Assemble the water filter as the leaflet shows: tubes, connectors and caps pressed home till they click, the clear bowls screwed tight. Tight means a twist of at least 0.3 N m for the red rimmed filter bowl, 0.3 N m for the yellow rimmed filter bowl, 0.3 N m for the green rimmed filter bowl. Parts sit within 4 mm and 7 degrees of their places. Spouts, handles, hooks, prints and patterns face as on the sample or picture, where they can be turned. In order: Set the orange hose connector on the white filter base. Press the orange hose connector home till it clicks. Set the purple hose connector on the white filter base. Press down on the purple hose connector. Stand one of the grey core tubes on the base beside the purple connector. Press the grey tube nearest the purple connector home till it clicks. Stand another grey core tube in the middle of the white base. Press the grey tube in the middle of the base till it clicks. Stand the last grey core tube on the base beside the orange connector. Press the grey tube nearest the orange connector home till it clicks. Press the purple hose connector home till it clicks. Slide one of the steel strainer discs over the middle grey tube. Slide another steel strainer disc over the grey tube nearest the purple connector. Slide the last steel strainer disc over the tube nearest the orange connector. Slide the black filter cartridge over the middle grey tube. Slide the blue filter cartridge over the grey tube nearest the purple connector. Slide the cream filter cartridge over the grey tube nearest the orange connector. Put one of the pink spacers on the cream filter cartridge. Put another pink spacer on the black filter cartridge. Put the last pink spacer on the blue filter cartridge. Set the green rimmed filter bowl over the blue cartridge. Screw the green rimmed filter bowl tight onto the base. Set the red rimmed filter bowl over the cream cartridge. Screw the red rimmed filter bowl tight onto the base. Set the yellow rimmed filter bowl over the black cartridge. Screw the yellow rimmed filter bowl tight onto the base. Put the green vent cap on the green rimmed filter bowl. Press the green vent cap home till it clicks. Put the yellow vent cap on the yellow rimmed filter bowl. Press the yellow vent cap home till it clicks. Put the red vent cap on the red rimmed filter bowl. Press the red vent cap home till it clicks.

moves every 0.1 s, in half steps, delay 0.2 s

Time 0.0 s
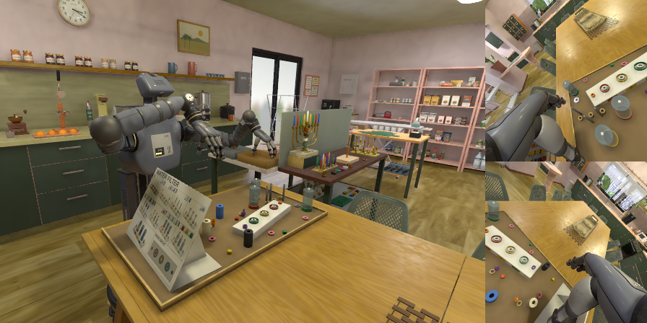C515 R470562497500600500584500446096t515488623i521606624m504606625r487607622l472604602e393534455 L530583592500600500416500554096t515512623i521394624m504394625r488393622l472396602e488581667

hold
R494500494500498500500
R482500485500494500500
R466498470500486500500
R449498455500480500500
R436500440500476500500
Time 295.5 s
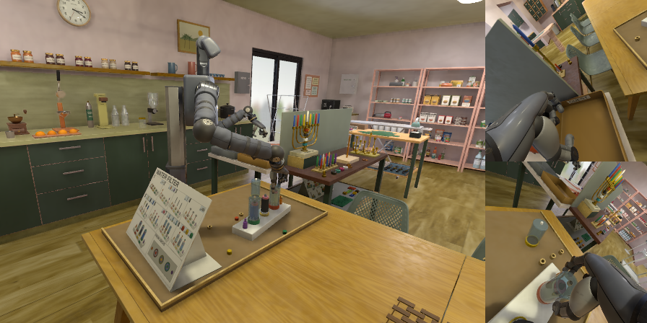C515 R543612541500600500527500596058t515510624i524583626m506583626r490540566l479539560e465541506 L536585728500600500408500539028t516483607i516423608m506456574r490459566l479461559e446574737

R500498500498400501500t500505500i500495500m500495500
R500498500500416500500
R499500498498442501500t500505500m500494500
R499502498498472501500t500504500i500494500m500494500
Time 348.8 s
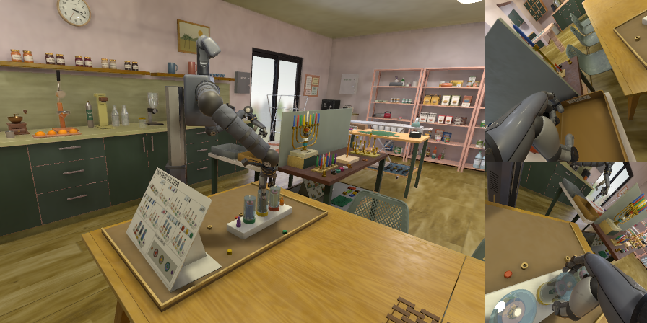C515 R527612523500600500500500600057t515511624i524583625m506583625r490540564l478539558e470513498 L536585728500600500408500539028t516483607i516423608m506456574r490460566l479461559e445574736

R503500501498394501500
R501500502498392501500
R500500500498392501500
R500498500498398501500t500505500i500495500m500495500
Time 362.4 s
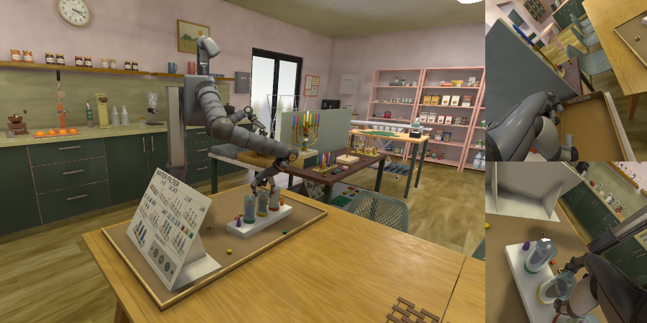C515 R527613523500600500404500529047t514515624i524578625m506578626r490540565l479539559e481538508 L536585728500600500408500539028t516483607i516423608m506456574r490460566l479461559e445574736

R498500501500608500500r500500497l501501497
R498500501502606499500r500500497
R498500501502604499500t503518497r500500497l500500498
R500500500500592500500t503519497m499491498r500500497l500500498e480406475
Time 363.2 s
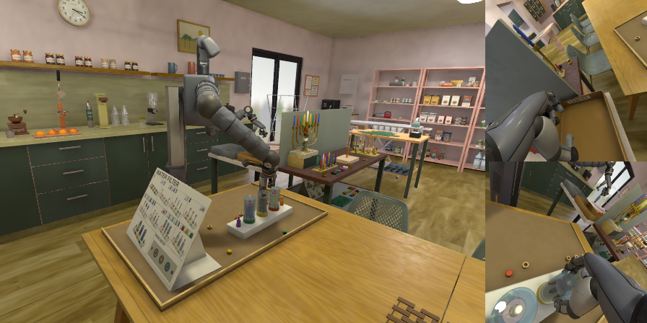C515 R527613523499600500504500600046t514516624i524577626m506577626r490540559l479540553e469516499 L536585728500600500408500539028t516483607i516423608m506456574r490460566l479461559e445574736

R500500500500504500500t500497500i500503500m500503500
Rt500497500i500504500m500504500
Rt501496500i500505500m500505500r500500501l501500502
Rt501498500m500503500r500500502l500500502
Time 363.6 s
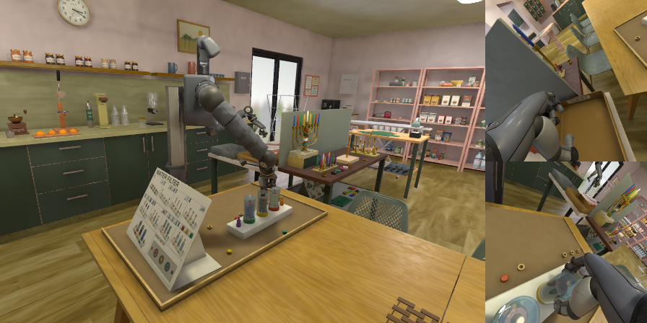C515 R527613523500600500518500598050t514513624i524578626m507579626r490540560l479540554e471510498 L536585728500600500408500539028t516483607i516423608m506456574r490460566l479461559e445574736

R499500503502492499500
R499500503502472499500r500500502l500500502
R500500500500450500500r500500502
R499500498498430501500r500500502l500500502
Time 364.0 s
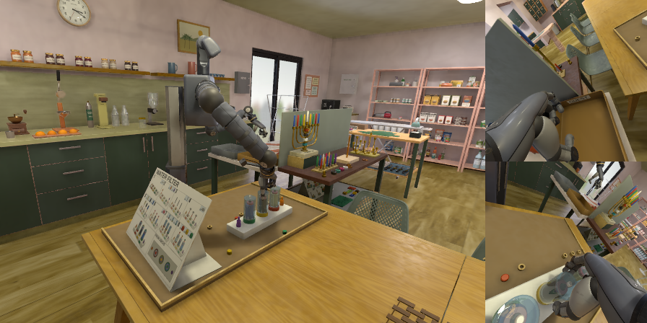C515 R527613523500600500516500599057t515511624i524583626m507583626r490540562l478540556e471510498 L536585728500600500408500539028t516483607i516423608m506456574r490460566l479461559e445574736

R499500498498416501500r500500502l500500502
R500500500498412501500
R501500502498412501500r500500502
R501500502500412500500
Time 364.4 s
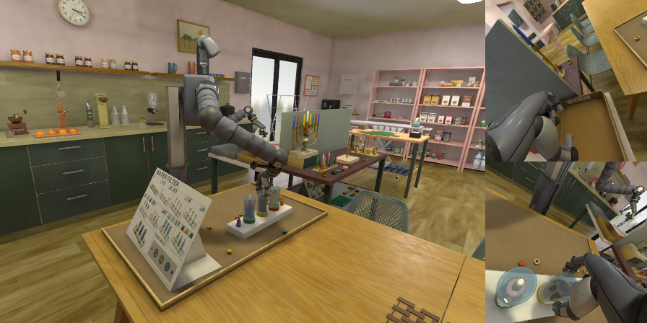C515 R527613523501600500461500592058t515511624i524583626m507583626r490540565l478539559e470527501 L536585728500600500408500539028t516483607i516423608m506456574r490460566l479461559e445574736

R500500500500412500500
R499500498498412501500
R500500500498418501500t500505500i500495500m500495500
R501500502499430503500
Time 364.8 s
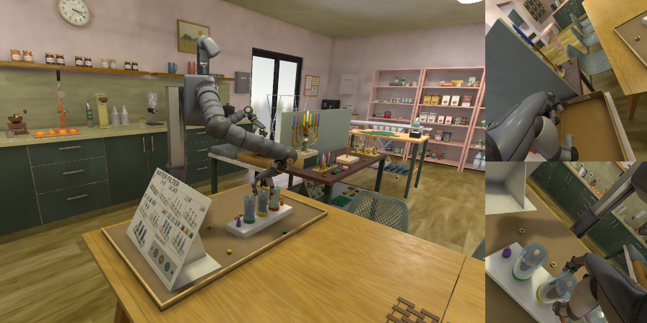C515 R527613523501600500413501550058t515511624i524583626m507583626r490540566l478540559e478537506 L536585728500600500408500539028t516483607i516423608m506456574r490460566l479461559e445574736

R499500503501450502500t500505500i500495500m500494500
R498500501500476500500t500504500i500495500m500494500
R499500498500502500500t500499500i500495500m500499500
R499500498500528500500t500504500i500498500m500498499
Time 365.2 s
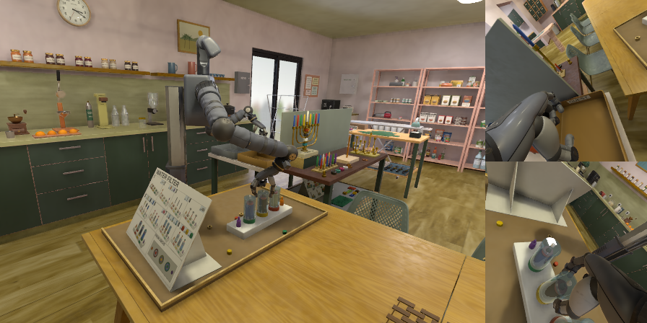C515 R527613523500600500400500509050t515514624i524579626m507579626r490540566l478540559e482539508 L536585728500600500408500539028t516483607i516423608m506456574r490460566l479461559e445574736

R500500500500554500500t501519497i499492499m499491497r500501498l501500499
R500500500500574500500t503533492i498486497m499484495r500500497l501500497
R500500500500580500500t504537489i498482496m499482494
R500500500500570500500r500500497
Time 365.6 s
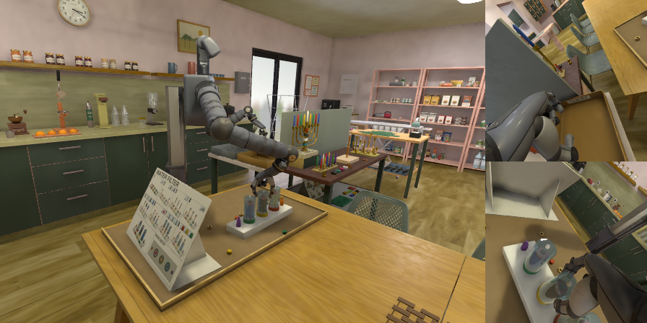C515 R527613523500600500405500533046t515516624i524576626m506577625r490540565l479540559e481539508 L536585728500600500408500539028t516483607i516423608m506456574r490460566l479461559e445574736

R500498500500552500500t504537489i498480496m500480494r500500497l500500498
R500498500500526500500l500500498
Rr500500497l500500498
Rt504537488l500501498
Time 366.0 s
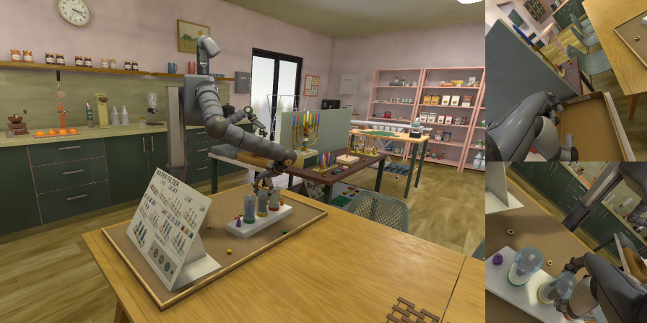C515 R527613523500600500428500569045t515517624i524576626m506577625r491540562l479540556e476536506 L536585728500600500408500539028t516483607i516423608m506456574r490460566l479461559e445574736

Rr499500497l500501498
R500500500500506500500
R498500501500522500500i497481495r500501498l500501498e490482491
R498500501499540498500
R500500500500556500500
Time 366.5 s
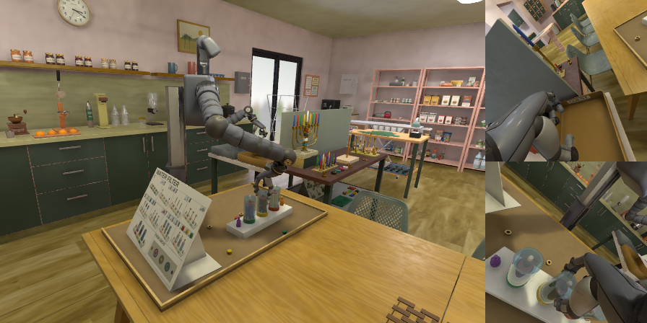C515 R527613523500600500430500572044t515517624i524576626m507577625r490540559l479541553e476536505 L536585728500600500408500539028t516483607i516423608m506456574r490460566l479461559e445574736

R500500500500560500500r499501499l500501499
R500500500500554500500
R500500500502538499500
R500500500502520499500t506538488r500502499
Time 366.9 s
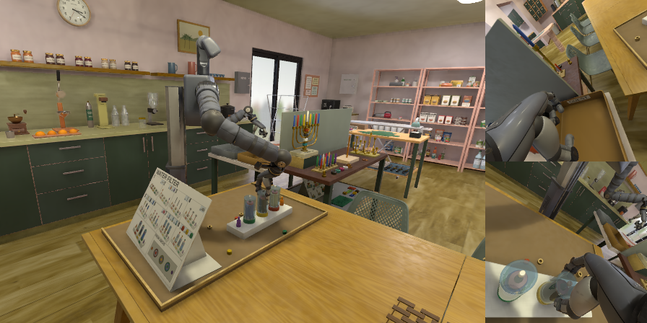C515 R527613523500600500461500592044t515517624i524576625m507576625r490541557l478542551e471530502 L536585728500600500408500539028t516483607i516423608m506456574r490460566l479461559e445574736

R502500499499506498500
hold
hold
Rt504524495i499489498m499487497
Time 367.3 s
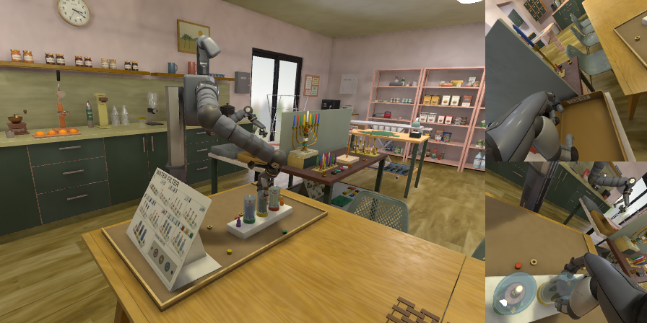C515 R527613523500600500478500598044t513517624i524575625m507577625r490543556l478542551e469526501 L536585728500600500408500539028t516483607i516423608m506456574r490460566l479461559e445574736

Rt501504500i500498500m500498500
Rt500499500i500501500m500501500
R500500500t500498500i499502500m500502500
R500500500t500497500i499503500m500503500
Rt500493500i499506500m500505500r500499501l500499501
Rt501494500i500507500m499506500r500499502l500500503
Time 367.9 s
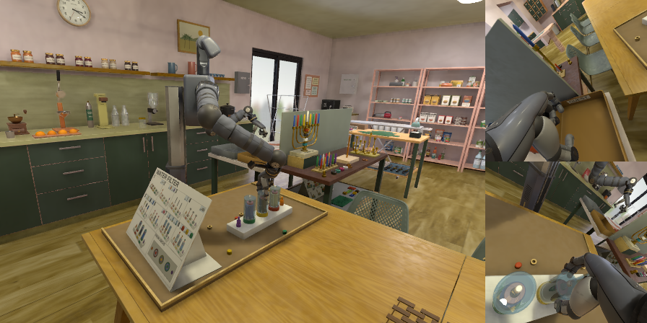C515 R527613523500600500478500598048t513515624i525577626m507578626r490543556l478542551e469525500 L536585728500600500408500539028t516483607i516423608m506456574r490460566l479461559e445574736

Rt501497500i500504500m499503500r500498506l500499504
R498500501500490500500t501501500i500501500m499500500r500499504l501498506
R498500501500466500500t501502500i500499500r500499507
R500500500500440500500l500499502
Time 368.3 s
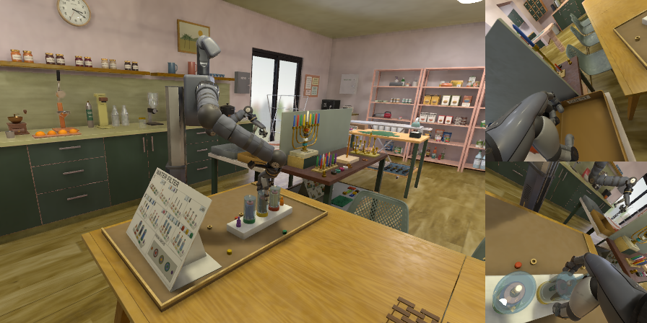C515 R527613523501600500478500598060t514509624i524584626m507584626r490542557l478542553e469525500 L536585728500600500408500539028t516483607i516423608m506456574r490460566l479461559e445574736

R502500499500416500500l500500502
R503500501498406501500t501505500i500495500m500495500r500500502l501499502
R501498502498416501500l501499502
R500498500499440503500i500495500m500494500
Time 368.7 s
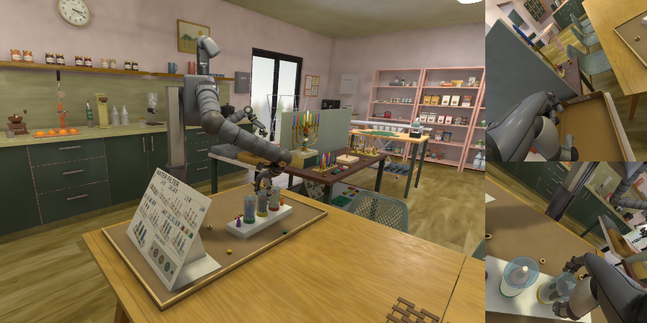C515 R527613523501600500442500581058t515510624i524583626m506583626r490541565l478540558e473533504 L536585728500600500408500539028t516483607i516423608m506456574r490460566l479461559e445574736

R500500500499470503500t500504500i500495500m500494500
R500500500500496500500t499499500i500495500m500499500
R499500498500520500500t499502500i500498500m500497499
R499500498500540500500t500517497i499492498m500491497r500500498l500501498
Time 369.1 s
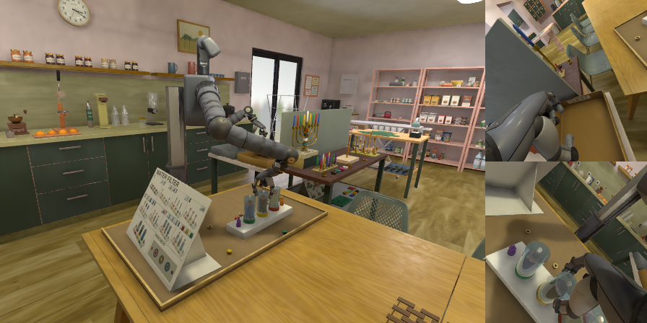C515 R527613523500600500413500549049t516514624i524578626m506578626r490540566l479539559e479538507 L536585728500600500408500539028t516483607i516423608m506456574r490460566l479461559e445574736

R500500500500554500500t503532493i498486497m500484495r500500497l501500497
R500500500500560500500t505537489i498483496m499481494
R501500502500554500500t507536490r500500497l501500497
R501500502500540500500t509537489i497481496m499479494r500500497
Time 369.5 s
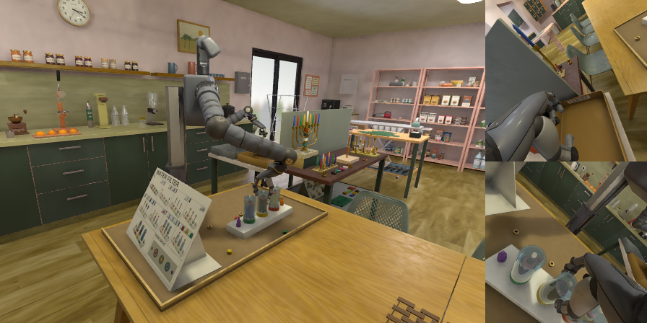C515 R527613523500600500427500568045t512516624i524576625m507577625r490540565l479539558e476536506 L536585728500600500408500539028t516483607i516423608m506456574r490460566l479461559e445574736

Rm499479493l500500498e493482492
R503500501501506497500t512537488r500500497l500500498
hold
Rt514538488r500501497l500501498
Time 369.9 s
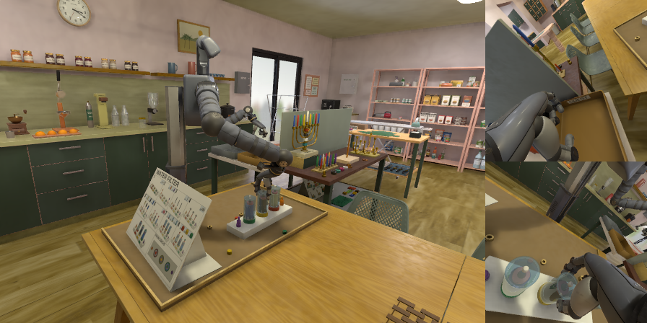C515 R526613523499600500448500585044t509517624i525574625m506577625r490540561l479539555e473533503 L536585728500600500408500539028t516483607i516423608m506456574r490460566l479461559e446574736

R503500503500510500500
R503500503500530500500
R503500503500540500500t516538487r499501498l500501499
R505500502500528500500
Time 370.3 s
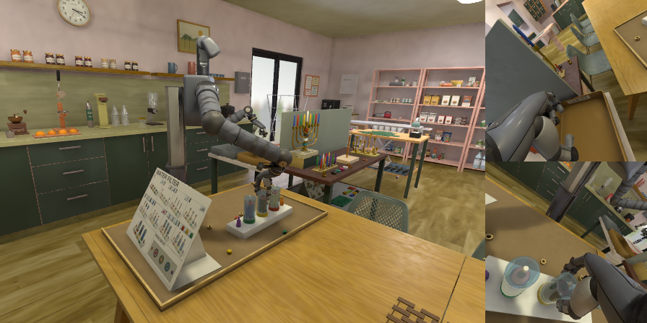C515 R526613523500600500450500586044t510517624i525574625m506576625r490541558l479540553e473532503 L536585728500600500408500539028t516483607i516423608m506456574r490460566l479461559e446574736

Rt522539488m498478493l500501499
Rt525539487r500501499l500501499
hold
R507500502501502497500t516525496i497490498m499487497
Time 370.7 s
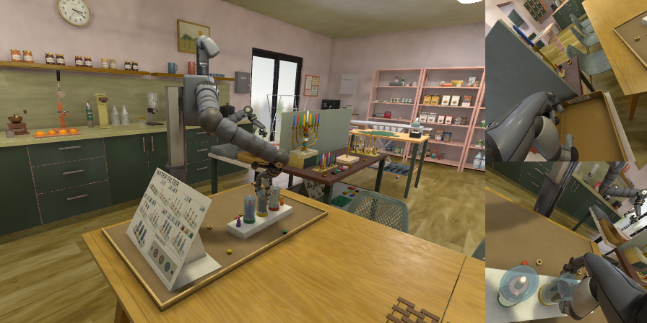C515 R526613523499600500464500593043t504517623i526573625m507577625r490542557l478541552e471529502 L535585728500600500408500539028t516483607i516423608m506456574r490460566l479461559e446574736

R504500501501488497500t503504500i499498500m500497500r500499500l500499500
R503500501499480498500t499499500i500501500m500501500l500499501
Rt499498500i500502500m500502500
R503500501500490500500t499497499i500503499m500503499
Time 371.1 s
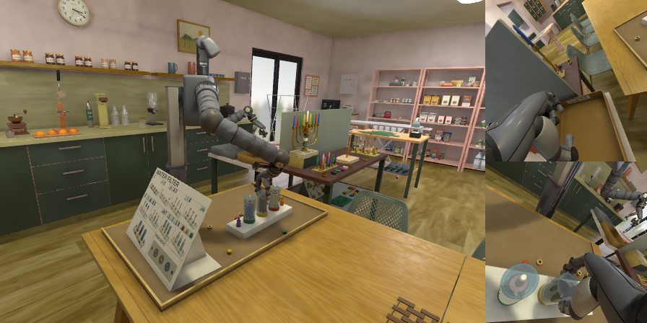C515 R526613523500600500459499591044t505516624i526573625m508577626r490542556l478542551e471530502 L535585728500600500408500539028t516483607i516423608m506456574r490460566l479461559e446574736

R502500499500472500500t501494500i499506500m499506500r500500502l501500501
R500500500500448500500t505491500i499512500m499510500r500500504l501499504
R500500500500428500500t507494501i498509500m499506500r500499503l501499503
R500500500500416500500t507498501i498505500m500501500r500499506l501498504
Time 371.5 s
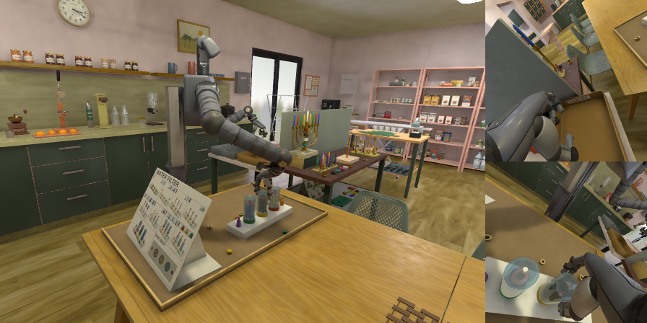C515 R526613523500600500446500584052t505512623i526577625m507581625r490541557l478541552e473532503 L536585728500600500408500539028t516483607i516423608m506456574r490460566l479461559e446574736

R501500502498412501500l501498503
R500500500498418501500t503501500i499499500r500500504
R500500500498432501500t502501500r500500502l500500502
R498500501500450500500r500500502e513494502
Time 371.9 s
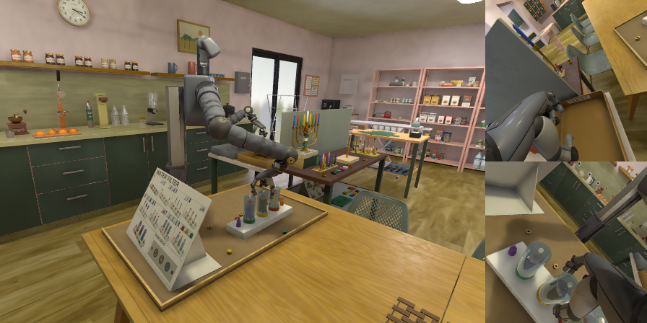C515 R526613523500600500409500541064t513507624i524586625m507586626r490540563l479539556e479538507 L536585728500600500408500539028t516483607i516423608m506456574r490460566l479461559e446574736

R498500501500474500500
Rl500501501
R500500500
hold
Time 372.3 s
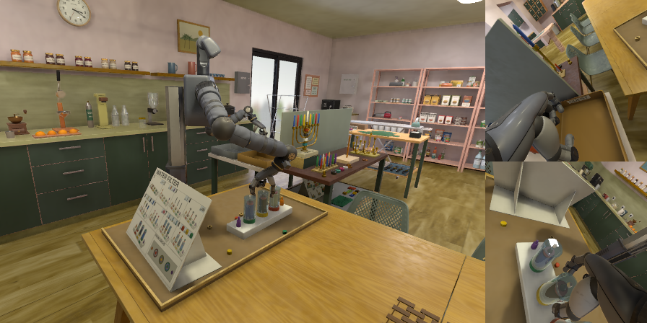C515 R526613523500600500400500504063t515508624i524585625m507585626r490540565l479539558e482537508 L536585728500600500408500539028t516483607i516423608m506456574r490460566l479461559e446574736

R500496500
R500484500
R500470500
R500456500
R500450500e499462485
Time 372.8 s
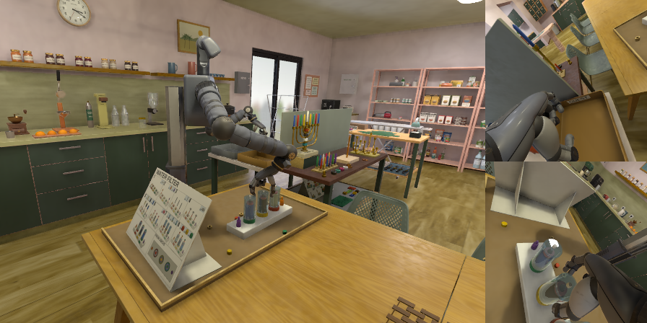C515 R526612523500600500400500504063t515508624i524585625m507585626r490540566l478539559e482537507 L536585728500600500408500539028t516483607i516423608m506456574r490460566l479461559e446574736

R498458501e500464487
R498472501e502478493
R498488501
hold
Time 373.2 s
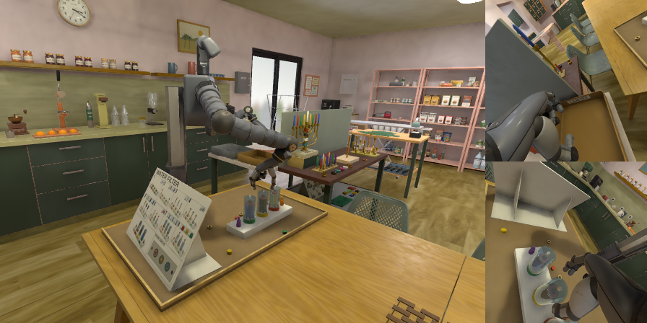C515 R526604523501600500400501504063t515508624i524585625m507585626r490540566l478539559e481530505 L536585728500600500408500539028t516483607i516423608m506456574r490460566l479461559e446574736

hold
Ri500501500
Rt500497501i498505501m499491497
Rt500490501i495512501m498476485
Rt501484499i494516499m499461463
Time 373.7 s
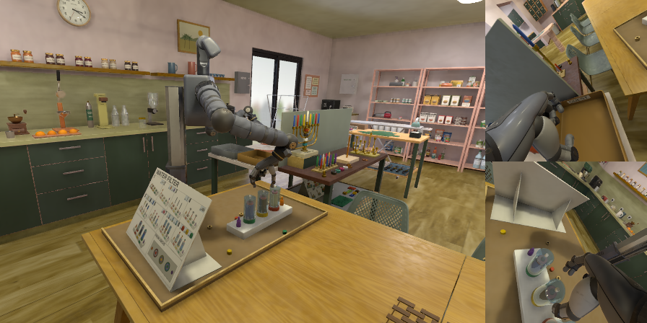C515 R526601523500600500400500504063t515508624i524586625m507585626r490540566l478539559e481529504 L536585728500600500408500539028t516483607i516423608m506456574r490460566l479461559e445574736

Rt501484498i494514498m500469456
Rt500489498m501484469
Rm501496487
Rm500499494
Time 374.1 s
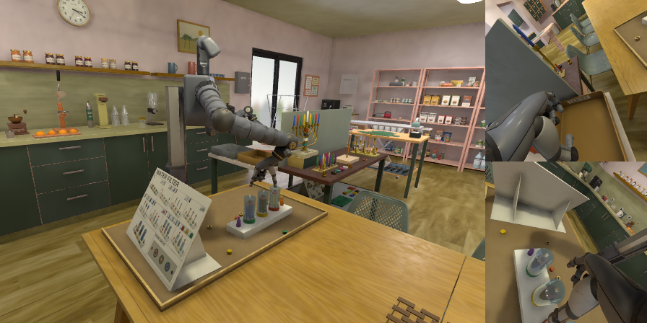C515 R526601523500600500400500504069t515491624i517604624m506545585r490540566l478539559e481529504 L536585728500600500408500539028t516483607i516423608m506456574r490460566l479461559e446574736

Rm500500495
R500494500t500506501i499489501
R502484499t500511501i499483501
R502472499500502500500t500514501i499485501
